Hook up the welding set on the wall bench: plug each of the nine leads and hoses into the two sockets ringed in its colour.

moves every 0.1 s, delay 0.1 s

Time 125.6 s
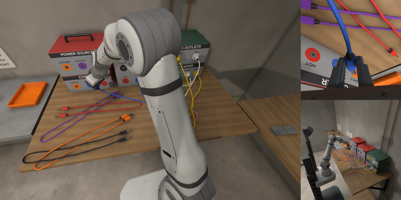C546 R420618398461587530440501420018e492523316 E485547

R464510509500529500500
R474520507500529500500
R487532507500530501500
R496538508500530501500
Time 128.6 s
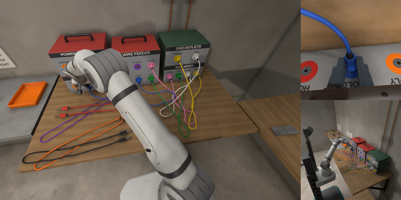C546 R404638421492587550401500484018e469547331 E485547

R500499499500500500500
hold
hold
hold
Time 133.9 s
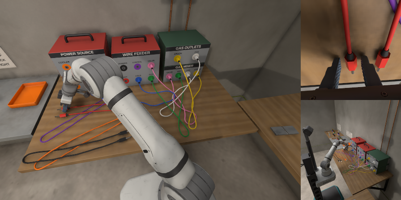C546 R375648385451587492518501402034e464553333 E485547

hold
hold
hold
hold
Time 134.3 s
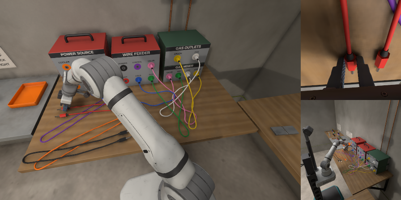C546 R375648385451587492518501402018e464553333 E485547

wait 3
R502493501500501500500
R505486501500503500500
R507473503500510500500
R509465504500518500500
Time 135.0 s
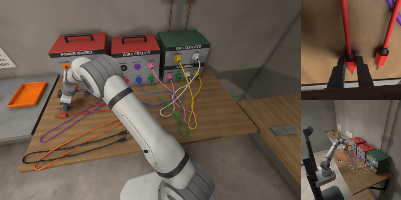C546 R377643385451587494512500401018e466549331 E485547

R512463506500524500500
R518467508500528500500
R528479514500530500500
R539490518500530501500
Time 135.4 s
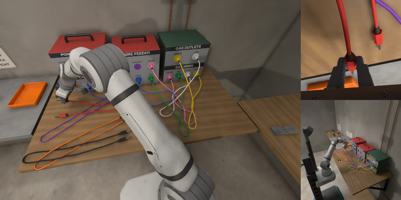C546 R382631388451586510481501402018e473537324 E485547

R547498521500530501500
R550499522501530500500
R551499521501530500500
R551500521500531500500
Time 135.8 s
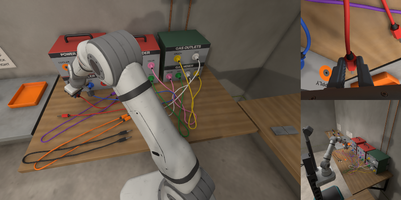C546 R403630397459585532439501421018e482529320 E485547

R551500521500531500500
R549501521500531500500
R543506519501530500500
R534512518501530500500
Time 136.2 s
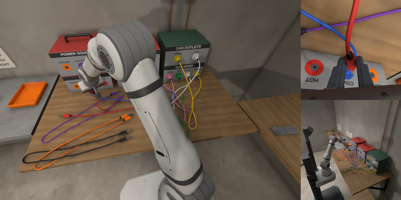C546 R420630404473585545415500448018e487526319 E485547

R519517520501527500500
R507517522501522500500
R500514519500514500500
R499509514500507500500
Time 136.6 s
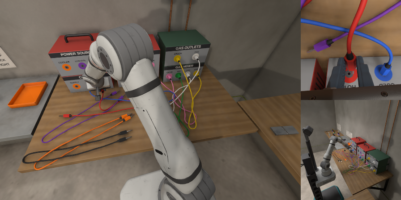C546 R427637412490585552402500481018e482531324 E485547

R499503508
hold
hold
hold
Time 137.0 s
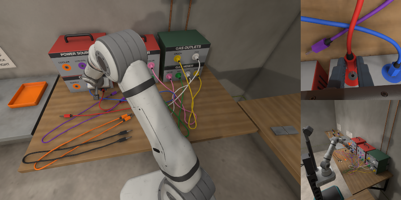C546 R427638414491585552401500483018e481533326 E485547

hold
hold
R499499506
R498499513500501500500
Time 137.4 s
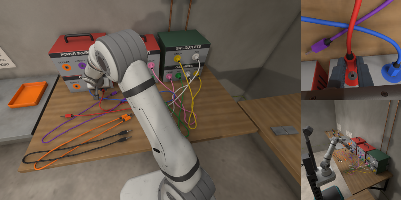C546 R427638414491585552401500483018e481533326 E485547

R497500518
R497500518
R497500517
R497499518
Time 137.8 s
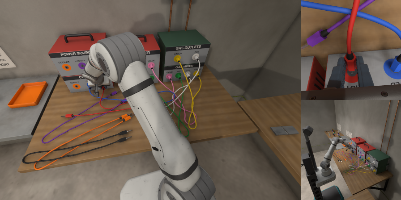C546 R426638421492585552401500484018e480537330 E485547

R497499519
R496499522
R497499517
hold
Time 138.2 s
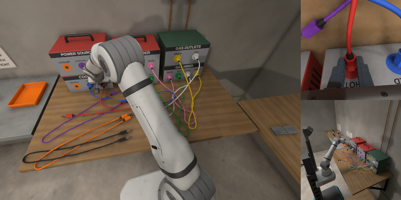C546 R425638426492586550401500484018e479539334 E485547

R498500513
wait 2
R499499506
R500499499
R501499498
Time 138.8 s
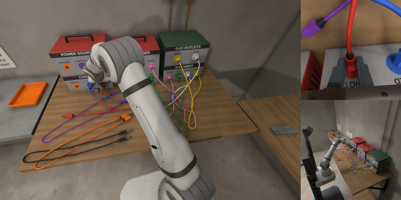C546 R425638425492586550401500484018e480538332 E485547

hold
hold
R500499500500500500500
hold
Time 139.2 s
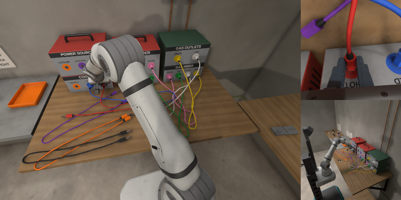C546 R425638425491585552401500484018e480538332 E485547

hold
hold
R500499499500500500516
hold
hold
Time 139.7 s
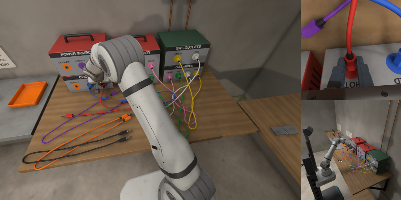C546 R425638425491585551401500484029e480538332 E485547

hold
hold
R501495498
R502488495500502500500
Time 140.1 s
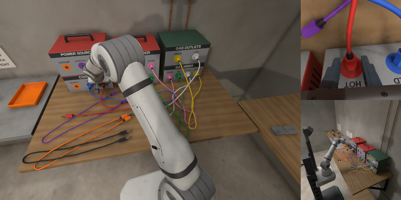C546 R425637424491585552401500484034e480538331 E485547

R503478489498508499500
R504471483496516499524
R504471476493523500500
R505476470492527501500
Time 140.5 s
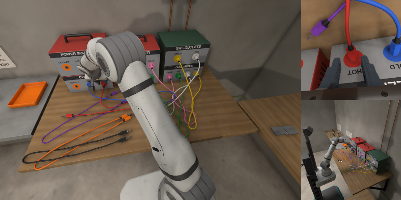C546 R427627418501588548400500503037e481534326 E485547

R504481467491529501500
R504483465491530502500
R503483467492530503500
R503484470492530503500
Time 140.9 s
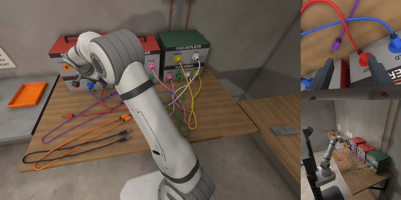C546 R428619403516593532412499547058e480531322 E485547

R499485484492529504500
R496488500493528505500
R496492511495524504500
R496495512496517503500
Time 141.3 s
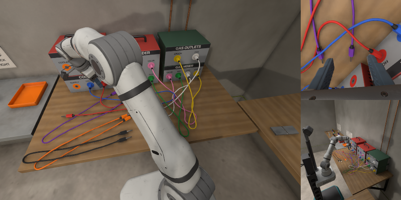C546 R427615402519596519432499573058e478535325 E485547

R497496508498509502500
hold
R501500500500501500500
hold
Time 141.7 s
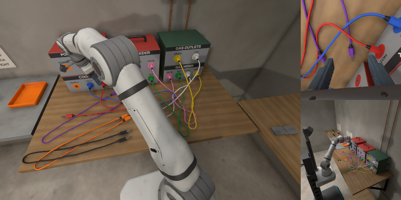C546 R426614405519597515439500579058e477537328 E485547

R500500500
R501503501501499499480
R505512503502498498500
R512526506504496495500
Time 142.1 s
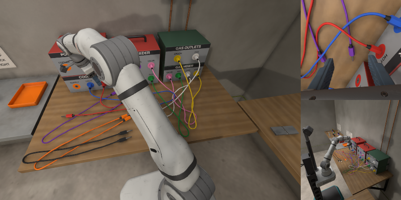C546 R428617405521596517437499578049e477537328 E485547

R519541512507493492500
R523551515509490490500
R523552516510490490500
R521547516510491491500
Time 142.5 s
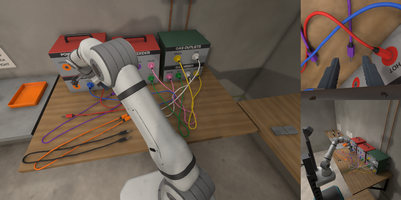C546 R436634410529591529429500571038e475540330 E485547

R516537514508493494500
R511528512505496496500
R507518509
R505511505
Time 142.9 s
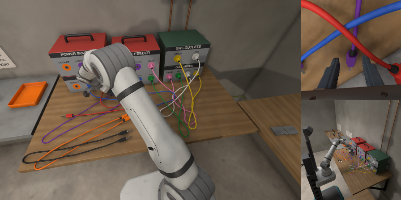C546 R441647415533586538425500566038e473545334 E485547

R503504502
hold
hold
R499500500500500500462
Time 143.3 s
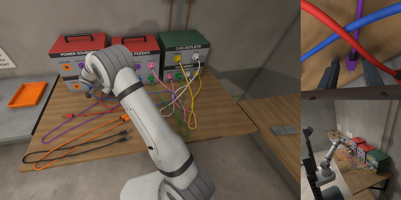C546 R441648415533586538425500566038e473545334 E485547

hold
hold
hold
hold
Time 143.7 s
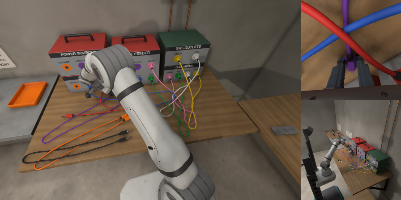C546 R441648415533586538425500566018e473545334 E485547

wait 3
R499493498500499500500
R497484496500497500500
R494469495500490500500
R490458494500484500500
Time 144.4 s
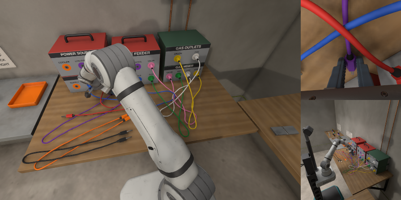C546 R440642414531586540421500561018e475542331 E485547

R482449492500478500500
R471446489500475500500
R460447485500473500500
R452449482500473500500
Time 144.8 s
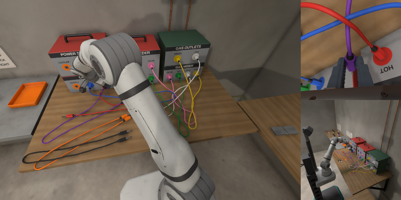C546 R432624411519586547407500537018e479532322 E485547

R448452481499473501500
R450456484499473501500
R460467496500476501500
R472478507500480501500
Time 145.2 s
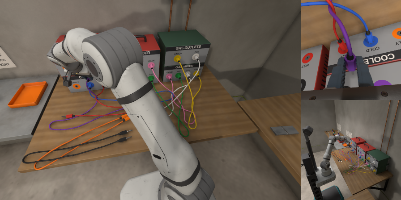C546 R410605406498586551400500497018e479529316 E485547

R485491514500487500500
R493497514500493500500
R498500509
hold
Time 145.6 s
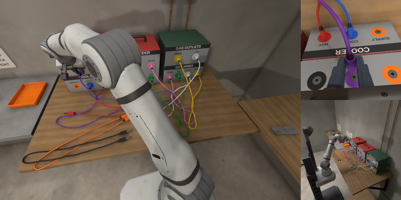C546 R406603411492586551401500484018e478531319 E485547

R500499500
hold
hold
hold
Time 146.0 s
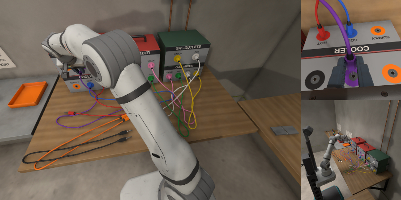C546 R406602411492586551401500484018e478531319 E485547

R499499506499500500500
R498499512
R497500517
R497500517
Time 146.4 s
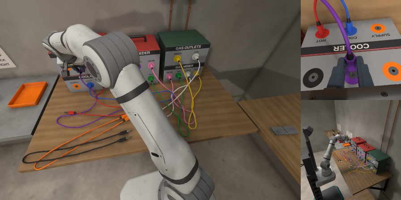C546 R405602416492586550401500484018e476533322 E485547

R497499517
R497499518
R497499519
R497500521
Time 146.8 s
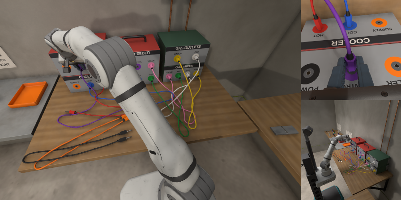C546 R404602421492587549401500484018e474538327 E485547

R498500516
hold
hold
R500499506
